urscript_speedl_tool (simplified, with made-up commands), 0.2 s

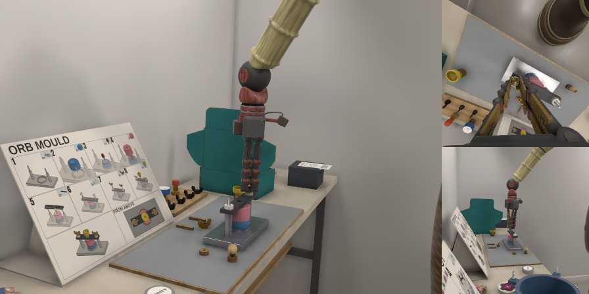R 84 307 1138, -1 100 1, 11 1 -99, 21. Camera 1259, 1 19 98, 100 -4 0

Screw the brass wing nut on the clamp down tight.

speedl(in_tool([-0.001, 0.003, 0.000, -0.02, 0.04, 2.06]), a=5)
rq_move(214)
